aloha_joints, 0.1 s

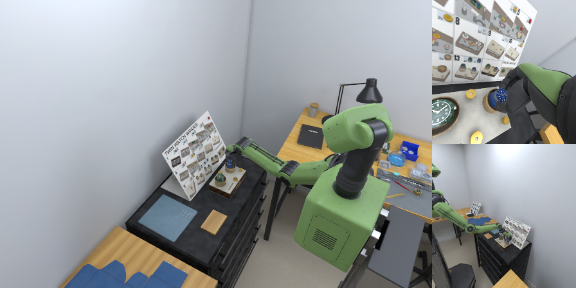R joints 34 20 53 -55 28, 643 -397 990, -1 0 -100, 83 -56 -1, 33, tips 15 23 124, 24 70 125, 6 71 125, -10 43 56. Torso joints 926. Base. Camera 19 624 2147, 44 -62 -66, -81 -59 2
[0.596, 0.345, 0.921, -0.963, 0.486, 0.34, 0.015, 0.023, 0.124, 0.024, 0.070, 0.125, 0.006, 0.071, 0.125, -0.010, 0.043, 0.056, 0.926, 0.000, 0.000, 0.000]

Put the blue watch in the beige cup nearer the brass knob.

[0.599, 0.342, 0.894, -0.939, 0.485, 0.19, 0.016, 0.033, 0.122, 0.023, 0.065, 0.124, 0.006, 0.064, 0.123, -0.010, 0.042, 0.056, 0.926, 0.000, 0.000, 0.000]
